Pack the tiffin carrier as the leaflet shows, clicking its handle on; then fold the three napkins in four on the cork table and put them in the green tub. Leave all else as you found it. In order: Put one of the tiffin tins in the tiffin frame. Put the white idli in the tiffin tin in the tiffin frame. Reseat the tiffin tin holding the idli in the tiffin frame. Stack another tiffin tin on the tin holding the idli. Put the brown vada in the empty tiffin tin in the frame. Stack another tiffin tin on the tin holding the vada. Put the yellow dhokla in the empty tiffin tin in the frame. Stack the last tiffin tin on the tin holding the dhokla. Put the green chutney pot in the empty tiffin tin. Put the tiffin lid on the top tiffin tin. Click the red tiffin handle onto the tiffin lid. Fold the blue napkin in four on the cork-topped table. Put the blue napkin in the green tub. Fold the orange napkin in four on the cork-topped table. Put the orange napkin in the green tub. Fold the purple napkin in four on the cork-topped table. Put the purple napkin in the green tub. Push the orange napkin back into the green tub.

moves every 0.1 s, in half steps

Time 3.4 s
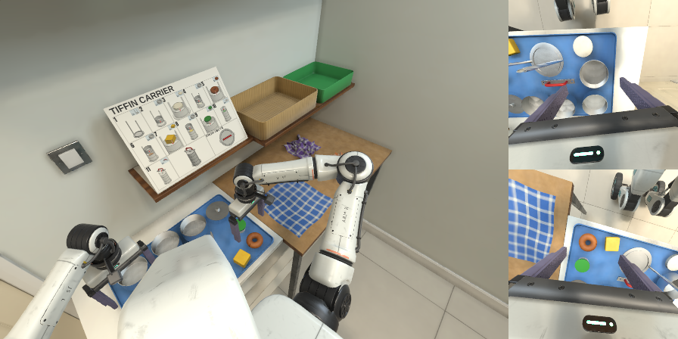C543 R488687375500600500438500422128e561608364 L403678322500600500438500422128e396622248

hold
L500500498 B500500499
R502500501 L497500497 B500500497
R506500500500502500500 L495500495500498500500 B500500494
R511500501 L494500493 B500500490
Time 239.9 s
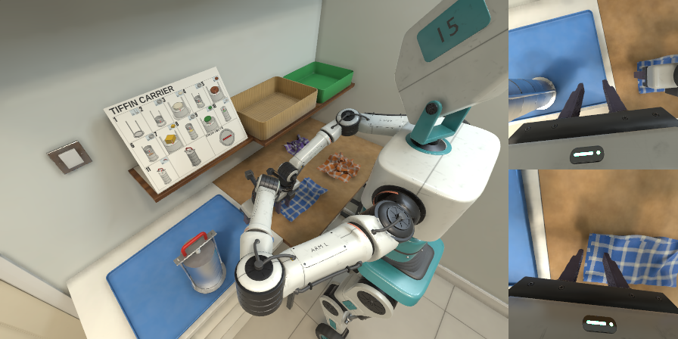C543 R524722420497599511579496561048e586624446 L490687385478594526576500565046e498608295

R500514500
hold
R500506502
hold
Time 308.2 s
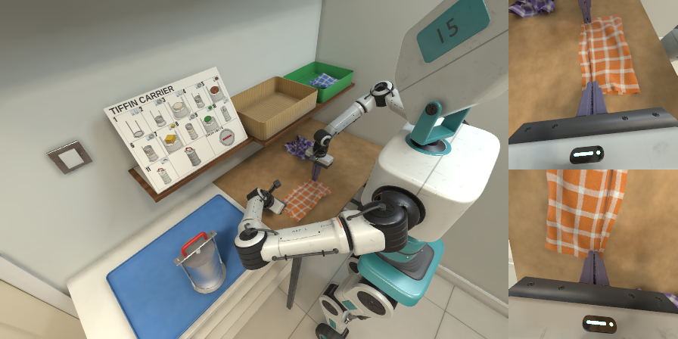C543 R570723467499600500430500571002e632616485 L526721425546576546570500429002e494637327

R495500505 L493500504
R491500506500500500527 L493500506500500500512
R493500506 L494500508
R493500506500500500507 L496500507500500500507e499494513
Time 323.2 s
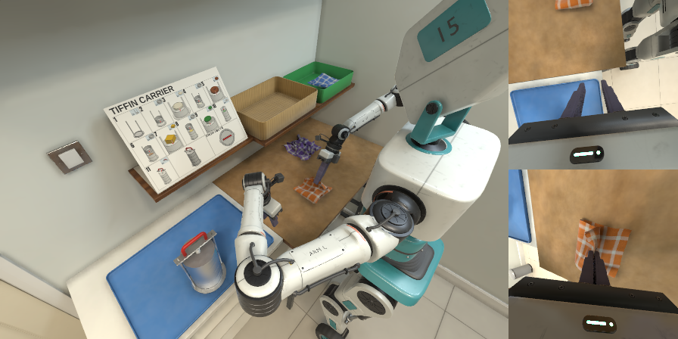C543 R568711450465588469566547559002e657619489 L508687381517597517570500429040e498612295

R518526516494498508500
R516524515494500508500
R511516510496500507500
R506510507497500505500
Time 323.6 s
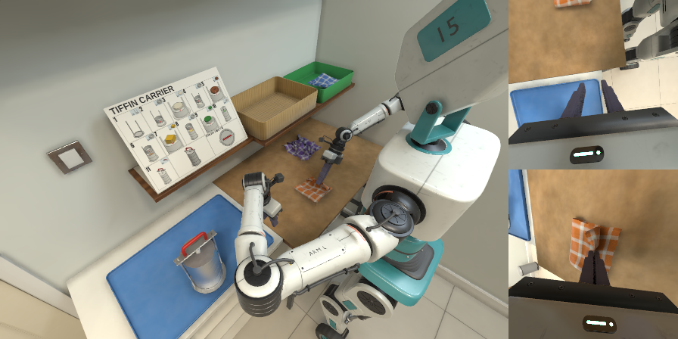C543 R572716453460584464563554557002e664623488 L508687381517597517570500429040e498612295

R503504503
hold
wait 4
R500500498
hold
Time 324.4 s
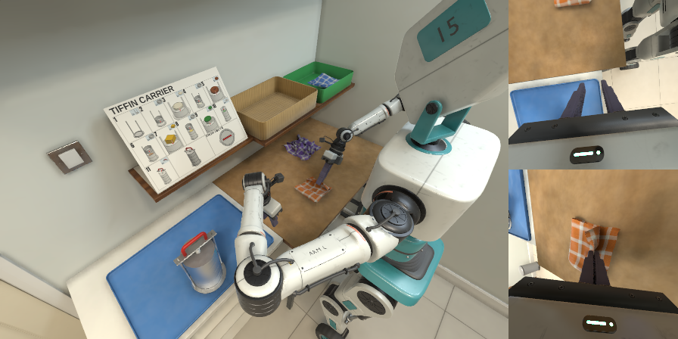C543 R572717453459584464562554556002e664624488 L508687381517597517570500429040e498612295

hold
hold
R500502502501500498500
R502504501503500495500
R503508503506500492500
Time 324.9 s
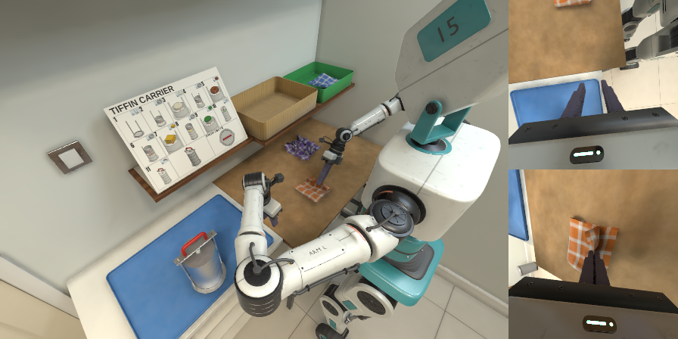C543 R572718453462586465564552557002e663624488 L508687381517597517570500429040e498612295

R503510503510500489500
R505510503510500489500
R505508505510500491500
R503506505507500494500e478488501
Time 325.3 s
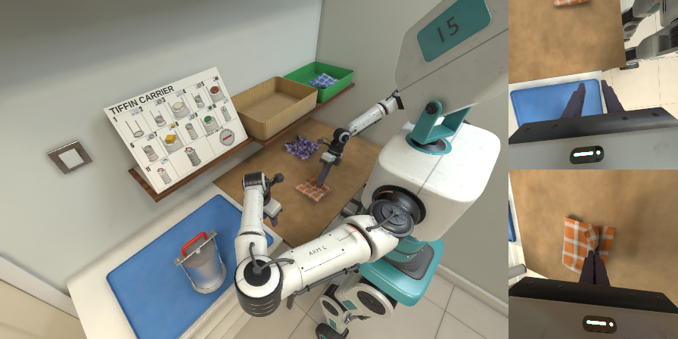C543 R573719454468590472567543561002e659622488 L508688381517597517570500429040e498612295

R502506501503500495500
R500502502501500498500
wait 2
R500500500
R500500500500500500518
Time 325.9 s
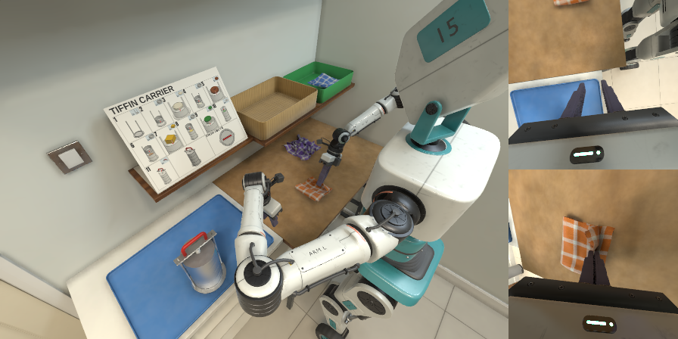C543 R573720454470591473568541561002e657620489 L508687381517597517570500429040e498613295

R498500499
R497498497
R494496493
R492494494
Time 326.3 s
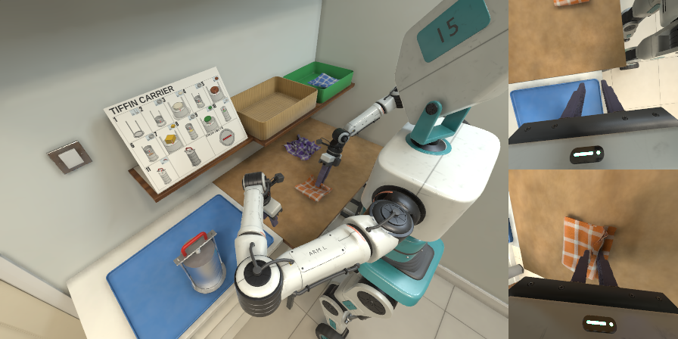C543 R572719453470591473568541561020e656620489 L508687381517597517570500429040e498613295

R501496504
R514500513
R522502521
R525506525
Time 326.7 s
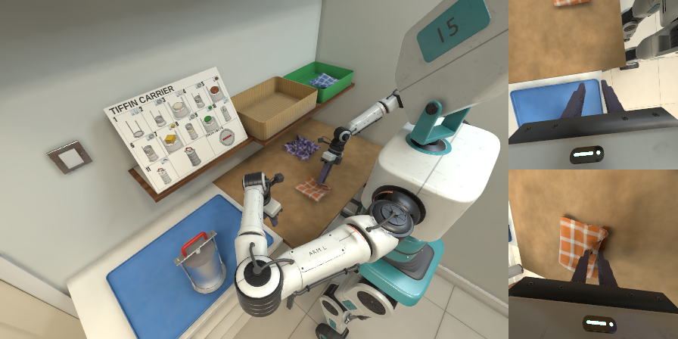C543 R576719457469591473568541561020e659620489 L508687381517597517570500429040e498613295

R525506525
R525506525
R524502523
R522494521500500500510
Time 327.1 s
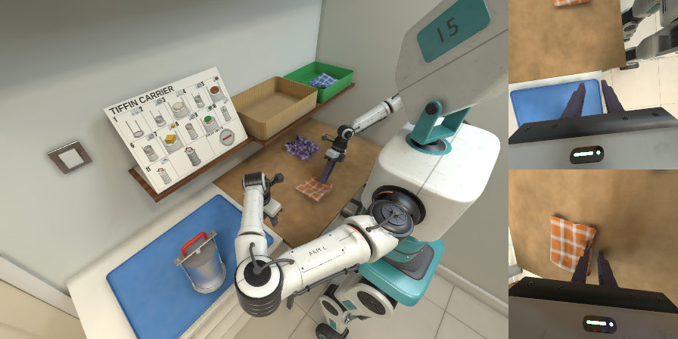C543 R581720462469591473568541561020e665621488 L508687381517597517570500429040e498613295

R518474516
R513454511500500500520
R503438503
R495432495
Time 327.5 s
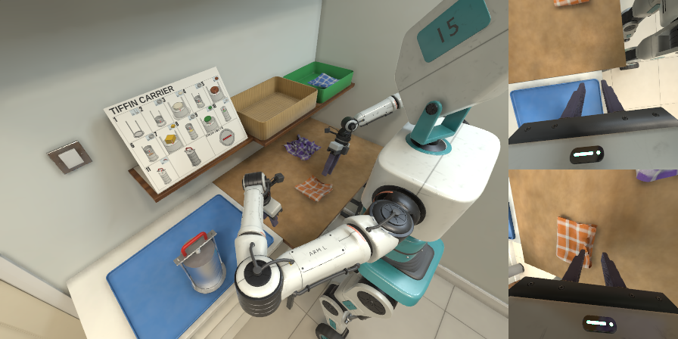C543 R583709464469591473568541561040e672617487 L508687381517597517570500429040e498613295

R495456497
R498486499
hold
hold
R495502495503500497500
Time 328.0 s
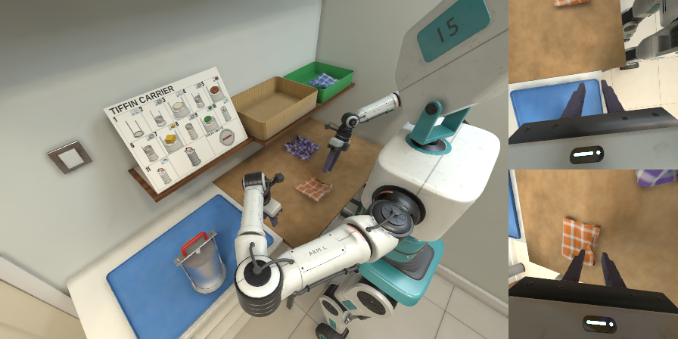C543 R583705464469591473568541561040e673615487 L508687381517597517570500429040e498613295

R487504491505500495500e468488506
R480506484506500492500
R472508478508502490500
R466510469511502487500
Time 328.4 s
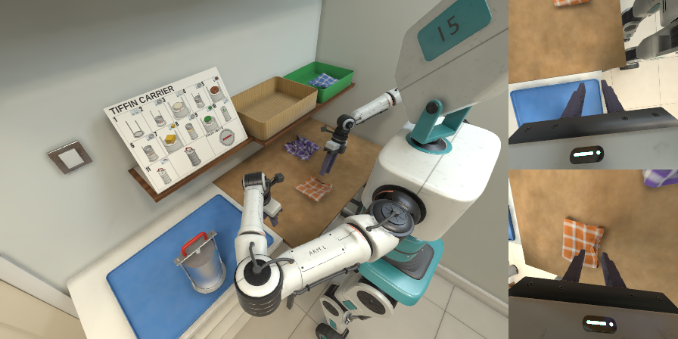C543 R578707460475594477570534562040e663613488 L508687382517597517570500429040e498612295

R458510465515502484500
R453510462516502484500
R452510463516502484500
R453510460515502484500e386490475
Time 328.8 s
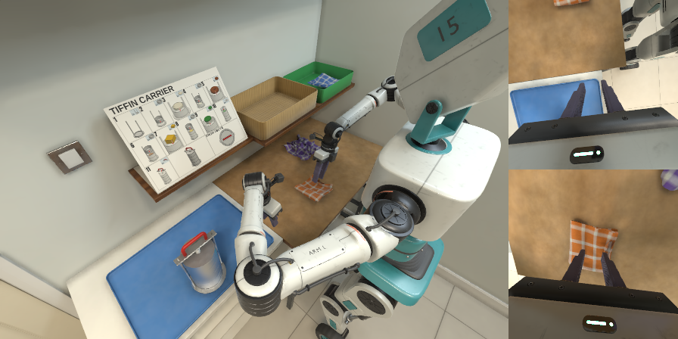C543 R568709452487598489575517564040e639611487 L508688381517597517570500429040e497612295

R455512460514504482500
R455514462516504482500
R458520465515502484500
R468534471511500487500
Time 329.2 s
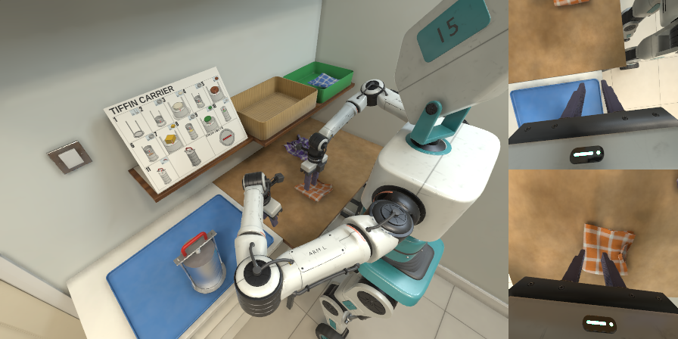C543 R558712443501600500577499564040e615611478 L508687381517597517570500429040e498613295

R478542479510500491500
R489542488
R495536495502500500500
R498526499
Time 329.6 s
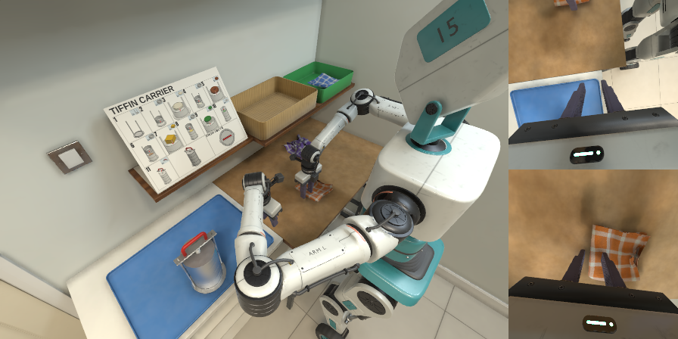C543 R555721440506600505577493563040e607617472 L508687381517597517570500429040e498613295

R500516500
R500508500
hold
hold
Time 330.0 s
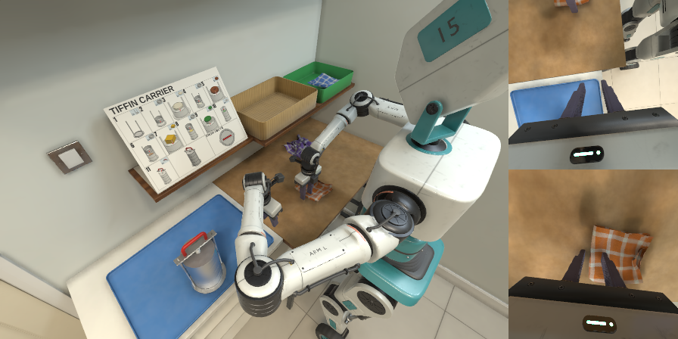C543 R555723440505600505577493563040e607618472 L508687381517597517570500429040e498613295

R500506502500500500494
hold
hold
hold
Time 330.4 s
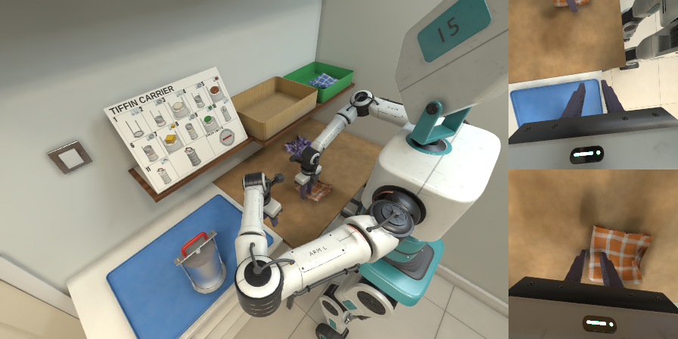C543 R555723440505600504577494563034e607618472 L508687381517597517570500429040e498613295

R502506501
hold
R503506503500500498494
R505506505
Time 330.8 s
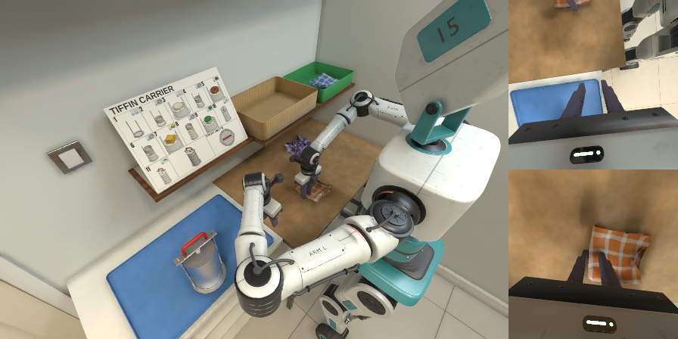C543 R555723440505600504577494564028e607619472 L508687381517597517570500429040e498613295

R508506506502500500494
R510506508
R510506508501500498490
R510506508501500498490
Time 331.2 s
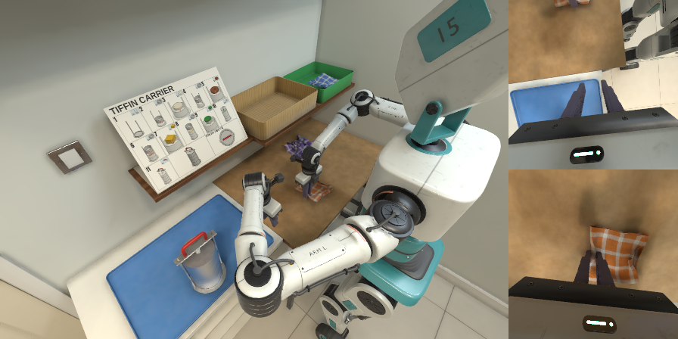C543 R556723441505600505577493564014e607618473 L508687381517597517570500429040e498613295

R508506506500500498493
R510506508500500498493
R510506508500500500500
R512506507
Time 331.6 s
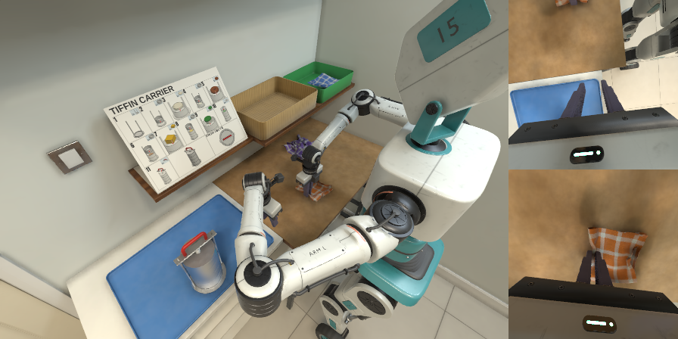C543 R557723442505600504577494564009e609618474 L508687381517597517570500429040e498613295

R510506508
hold
hold
hold
R508498506
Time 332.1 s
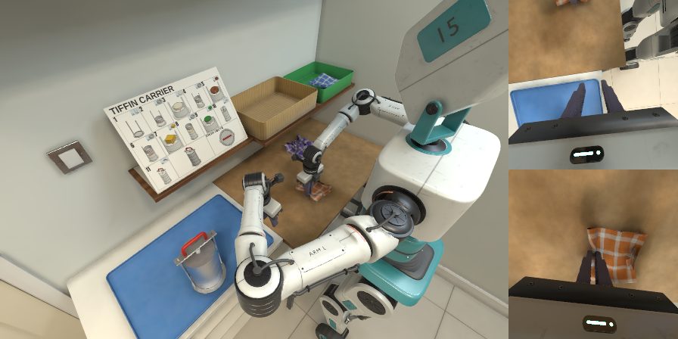C543 R557723442505600504577494564009e609618474 L508687381517597517570500429040e498613295

R513488509
R516472513498498500500
R518458514499496502500
R521446519499496502500e536456520
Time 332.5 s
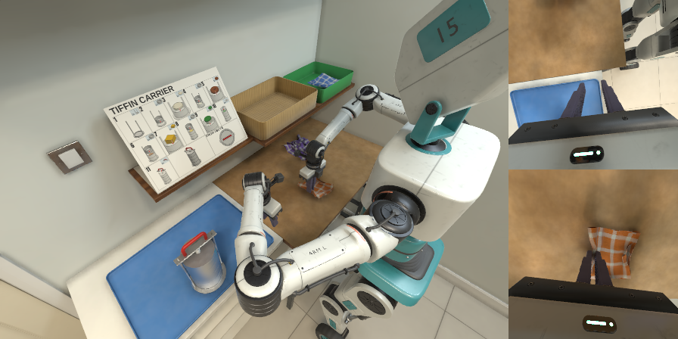C543 R561717445504600504576495565009e614614477 L508687382518597517570500429040e498613295

R526436522497496503500 Le500496500
R526428522496492501500
R524424521498486500500
R523426519498482500500
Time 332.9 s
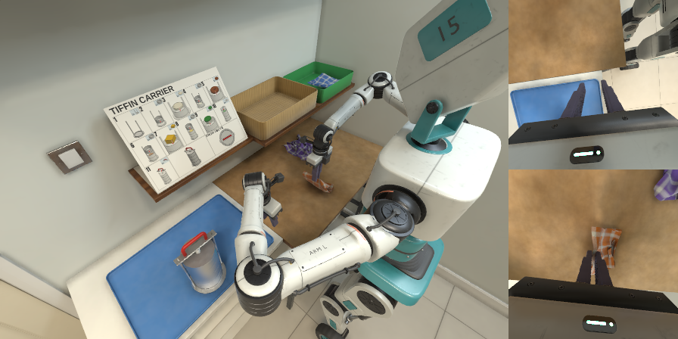C543 R566702450502600502572497570008e625603482 L508687382518597517570500429040e498612295

R521422517498480500500
R521424517498480500500
R519426520498482500500
R520432524500480502500
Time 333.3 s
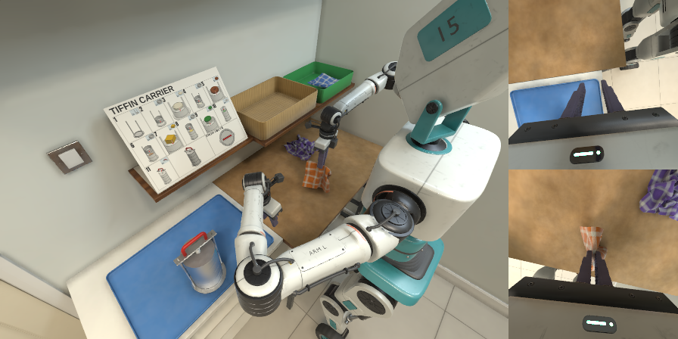C543 R571684454500600501560499580008e636595484 L508687381518597517570500429040e498612295

R521436528504476501500
R520438532509474502500
R521442534511474501500
R521444536511474501500
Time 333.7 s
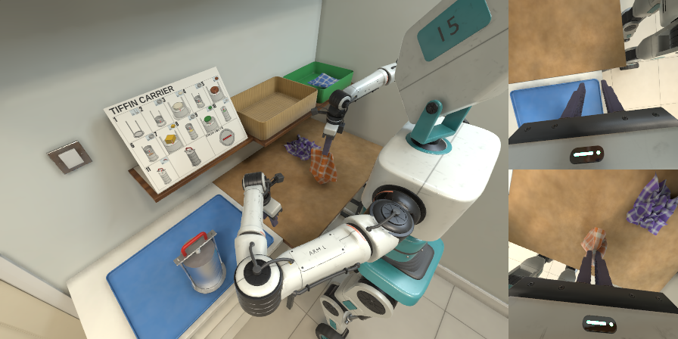C543 R576670461497600506544496590008e646590484 L508687381518597517570500429040e498612295

R521446536509474502500
R521444536509472502500
R521444536511472501500
R521444536511474503500
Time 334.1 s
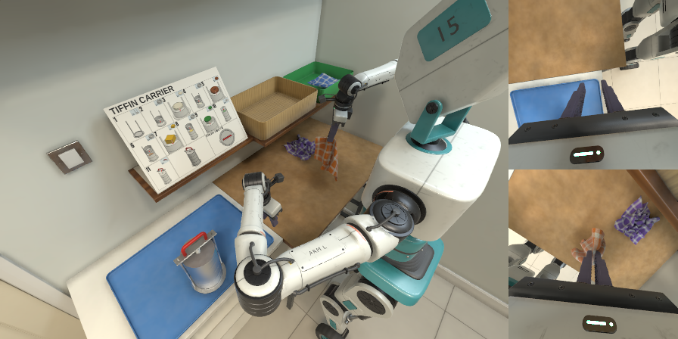C543 R581658469493599513524489597007e657587484 L508687381518597517570500429040e498612295

R521444536511474503500e545488491
R521444536511474501500
R519444534509474502500
R519444534509474502500
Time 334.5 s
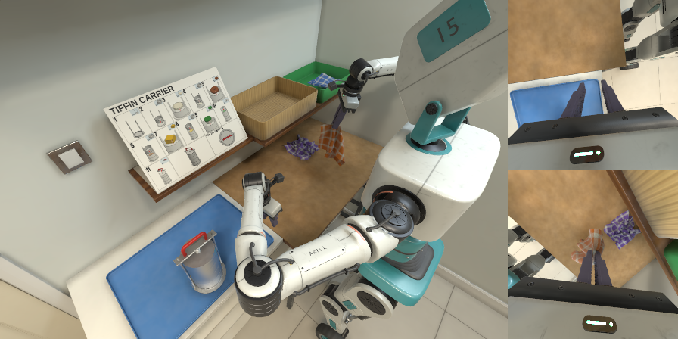C543 R585645477487598518504482598007e667586482 L508687381518597517570500429040e498612295

R518450533509476502500
R511468520506486500500
hold
hold
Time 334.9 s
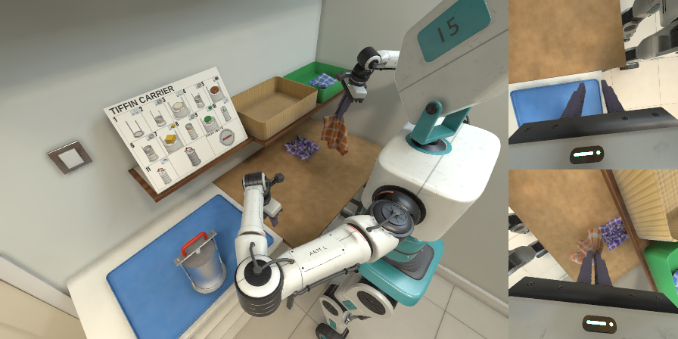C543 R588638481484597521493478597007e671586481 L508687381517597517570500429040e498612295

hold
hold
hold
hold
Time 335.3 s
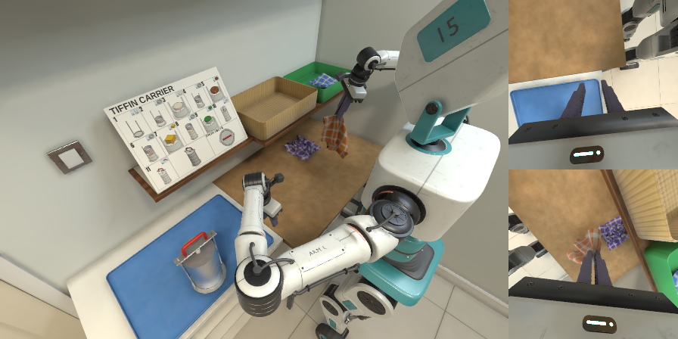C543 R588638481484597521493478597007e671586481 L508687381517597517570500429040e498612295

hold
R508476516504488501500
R518450531509476504500
R521440536509472504500
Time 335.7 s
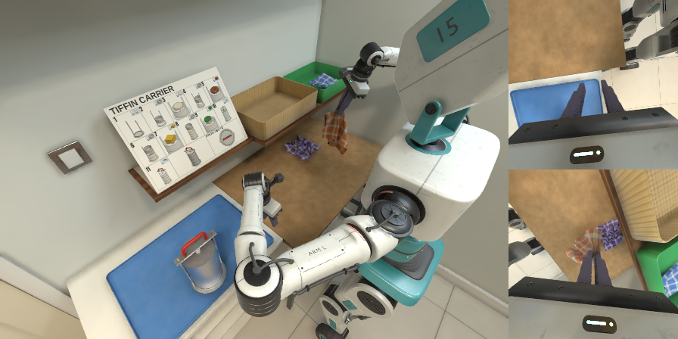C543 R590633484481596522484475595007e674587481 L508688381518597517570500429040e498612295

R518442539511474503500e529498491
R515444544513476503500e524496490
R512442547517478504500
R509440553520482505500
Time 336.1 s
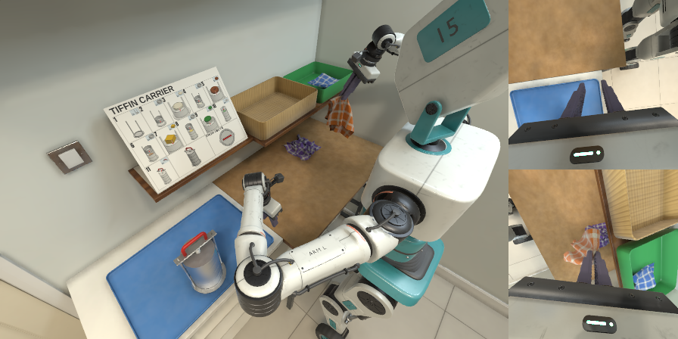C543 R593620494474592528467465588007e680587479 L508688381518597517570500429040e498613295

R508438558522482505500
R506438558522482505500
R506438558522484507500
R506438558524484506500
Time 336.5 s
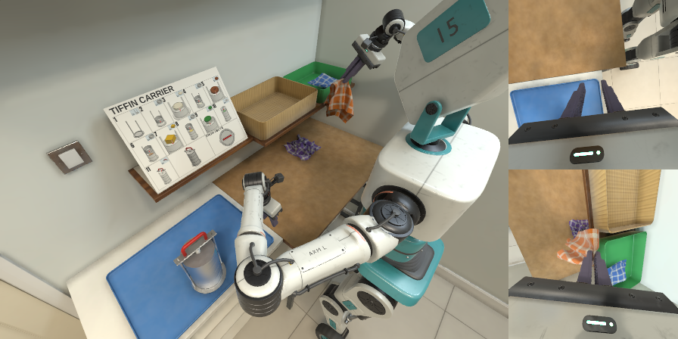C543 R595606507465586538458450575007e683587478 L508687381517597517570500429040e498613295

R506438558524482506500
R504438559522482507500
R500442560522484507500e507496496
R492454560522486507500e503496497
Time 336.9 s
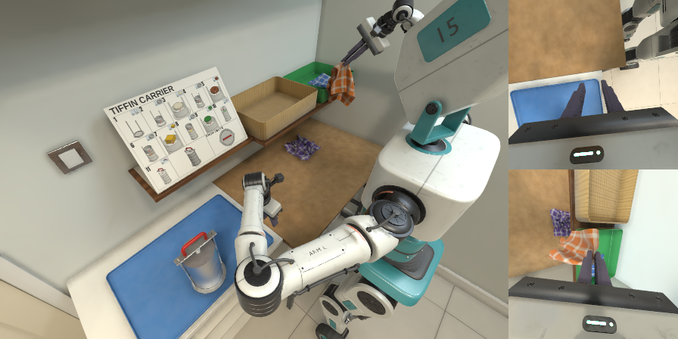C543 R596592520455576547452436559007e684587477 L508687382517597517570500429040e498612295

R482466560520488507500
R470482563516492508500
R460494564513498511495
R456504563511500512500
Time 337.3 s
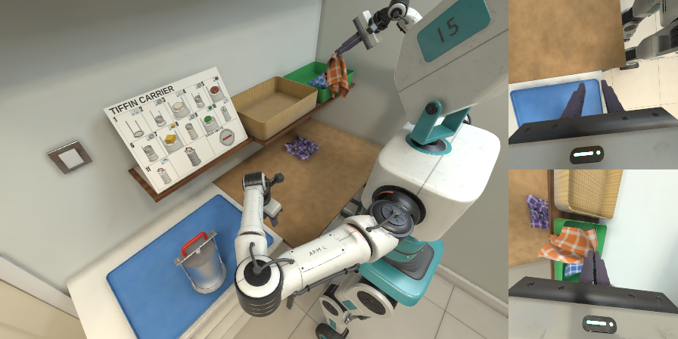C543 R590587534448567553453426548003e682587478 L508687381517597517570500429040e498612295

R454508557511500510500
R460510547508502508500
R470508536506502507500
R480504526505500505500
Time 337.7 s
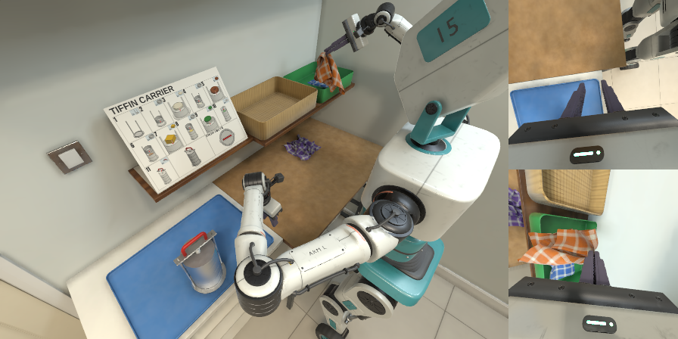C543 R581589545444561557457421543002e677588481 L508688381517597517570500429040e498612295

R487500516
R493500506502500501500
R498500500
hold
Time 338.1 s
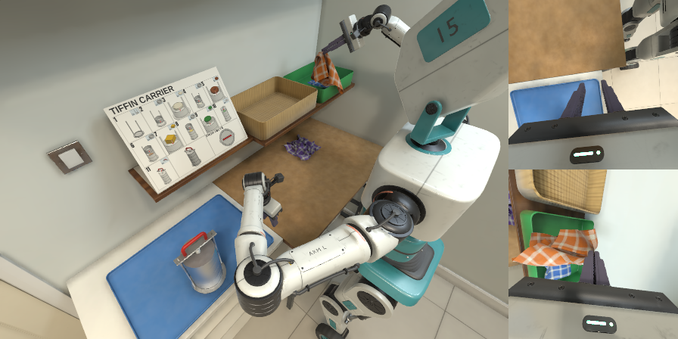C543 R580589547443559558459419542002e676589481 L508687381517597517570500429040e498612295

hold
R500500500
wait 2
R503494495498500500500
R508486490498500499500
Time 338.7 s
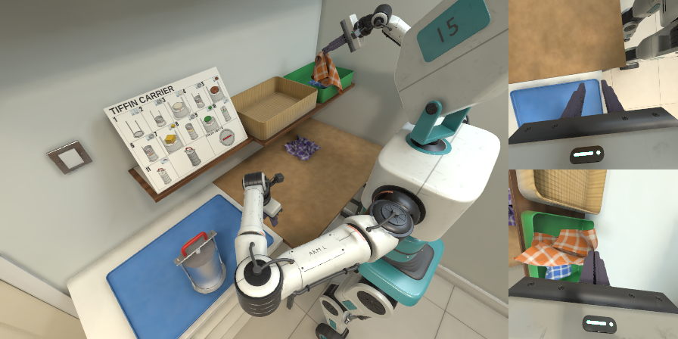C543 R580589546443559557459419542002e676589481 L508688382517597517570500429040e498612295

R515474484495500495500e498478492
R521468478492500494500
R527462468492500492500
R531464459491500490500
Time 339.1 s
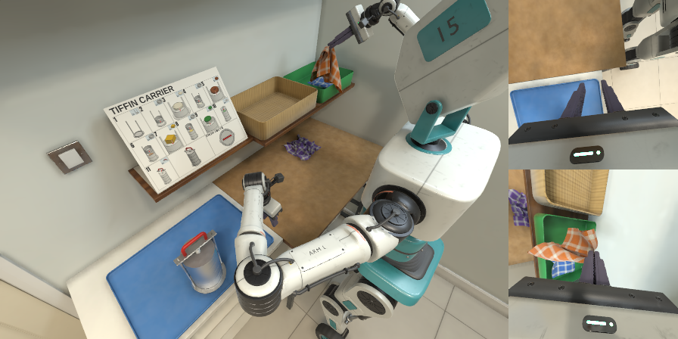C543 R585581540447565554454424547002e675584479 L508688381517597517570500429040e498612295

R530478445489500488500
R531496433486500487500
R531508426486500487500
R531512426486500487500
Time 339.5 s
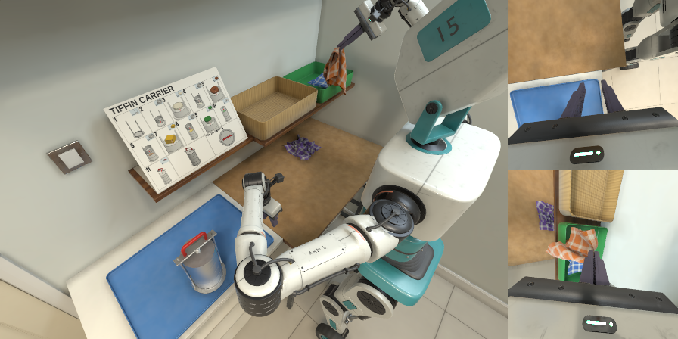C543 R592581525453574547448433553002e677580477 L508688381518597517570500429040e498612295

R531514426486500487500
R529516425486500487500e512488489
R517524430486500487500
R504532435489500488500
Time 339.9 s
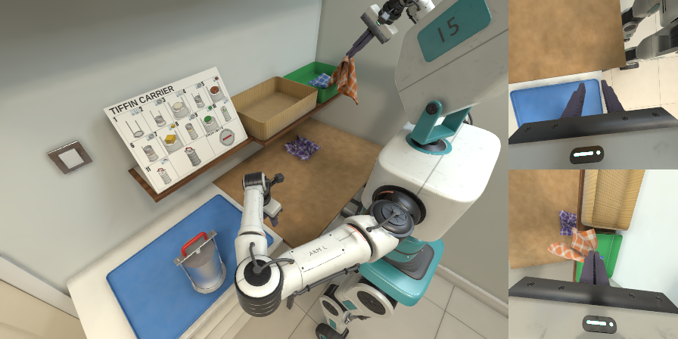C543 R597585509460583540442444559002e680579475 L508687381517597517570500429040e498612295

R487542441489500488500
R474552447489500490500
R470554448490500492500
R470554448490498492500
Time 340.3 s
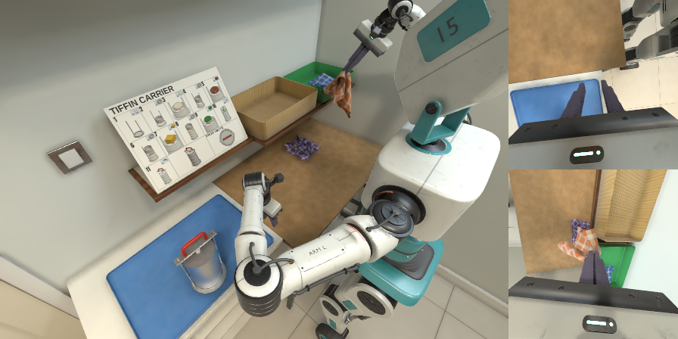C543 R592596497467588534439452563002e677579476 L508687381517597517570500429040e498612295

R470554448489498490500
R470554448492500492500
R470554448492500492500e478492501
R472552447490500492500
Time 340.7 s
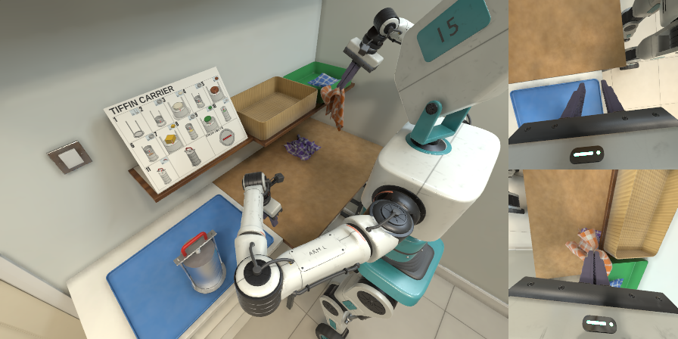C543 R585608485473592528435461566002e671578477 L508688381517597517570500429040e498612295

R472552447490500492500
R471554450490498492500
R471554450490498492500
R469552450492500492500
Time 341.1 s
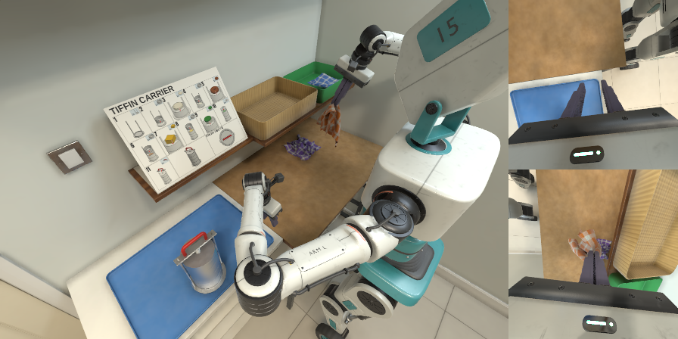C543 R579620474479595522433470568002e664577478 L508687381517597517570500429040e498612295

R462550456494500493500
R456546464495500497500e454494499
R472528480
R492508494
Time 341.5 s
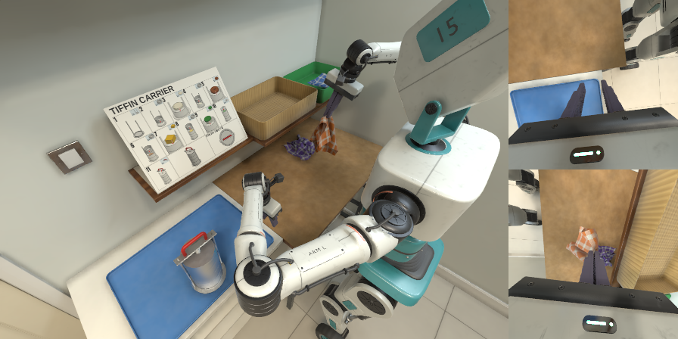C543 R571628467481596519433473569002e654576478 L507688381517597517570500429040e498612295

hold
hold
hold
hold
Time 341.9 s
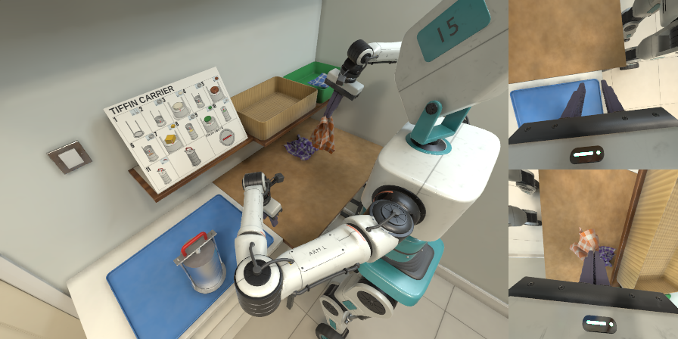C543 R572628467481596519433473569002e655576478 L508688381517597517570500429040e498612295

hold
hold
R476520487
R452542473500500498500
